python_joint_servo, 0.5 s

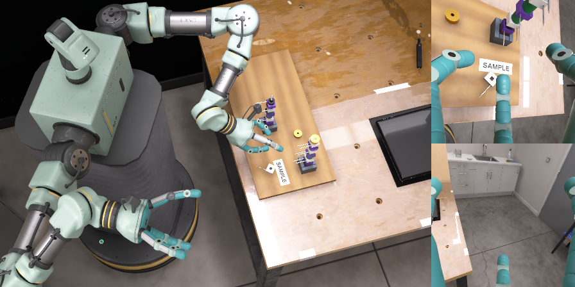R joints 32 96 17 141 -138 75 -30, 420 -373 562, 100 3 -7, 0 -94 -35, 142, tips 0 -82 147, 71 41 147, -71 41 147. L joints 95 17 -115 123 71 -109 -47, 534 51 148, 75 5 -65, 63 -34 70, 60, tips 0 62 147, 39 -23 147, -6 -4 147. Torso joints 429. Camera 583 -677 1749, -12 40 -91, 97 23 -2
right.servo_j([0.560, 1.671, 0.301, 2.462, -2.412, 1.307, -0.530])
right.gripper.move(0.142)
right.move_thumb(0.000, -0.082, 0.147)
right.move_index(0.071, 0.041, 0.147)
right.move_middle(-0.071, 0.041, 0.147)
left.servo_j([1.659, 0.290, -2.003, 2.142, 1.239, -1.907, -0.820])
left.gripper.move(0.060)
left.move_thumb(0.000, 0.062, 0.147)
left.move_index(0.039, -0.023, 0.147)
left.move_middle(-0.006, -0.004, 0.147)
torso.move(0.429)

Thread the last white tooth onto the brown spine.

right.servo_j([0.563, 1.669, 0.301, 2.462, -2.412, 1.310, -0.534])
left.servo_j([1.433, 0.280, -2.109, 1.961, 0.664, -1.599, -1.038])
left.gripper.move(0.061)
left.move_thumb(0.000, 0.062, 0.146)
left.move_middle(-0.007, -0.004, 0.147)
